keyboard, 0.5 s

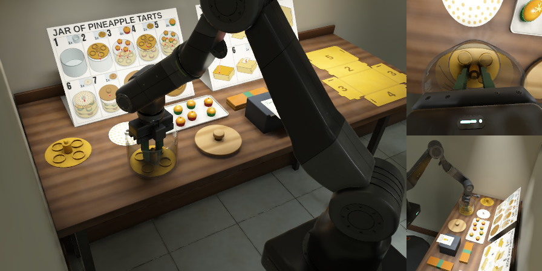R -111 705 790, -1 100 0, 77 0 64, 31. Base. Camera 739, 3 63 78, 100 -4 0

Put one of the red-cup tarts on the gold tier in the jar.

> r27 z9
